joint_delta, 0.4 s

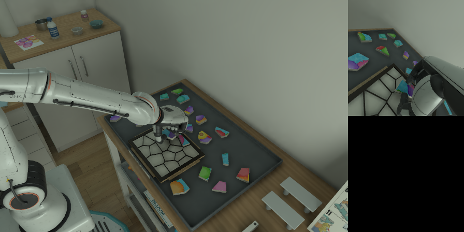R joints 10 -1 127 33 27 -65, 574 -13 38, 3 0 -100, 97 26 3, 14, tips 24 42 154, 25 90 156, 9 63 89, -14 60 80, -31 59 72. Torso joints 357. Base. Camera 194 -623 807, 41 61 -68, 82 -58 -3

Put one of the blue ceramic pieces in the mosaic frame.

R410423588366422774486t500506498i500494498m500500500r500500500l501499500 B500500500
